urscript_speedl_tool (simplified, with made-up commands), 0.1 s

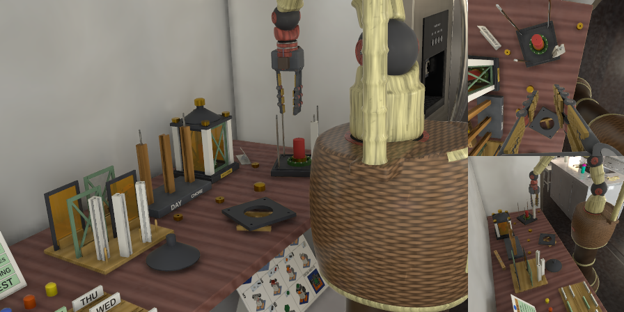R 145 433 1780, 0 100 1, 91 0 -42, 35. Base. Camera 697, -2 31 95, 100 7 0

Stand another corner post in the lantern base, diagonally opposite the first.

speedl(in_tool([-0.214, -0.080, 0.016, 0.01, -0.01, 0.41]), a=5)
rq_move(188)
set_base([0.000, 0.000, 0.00])
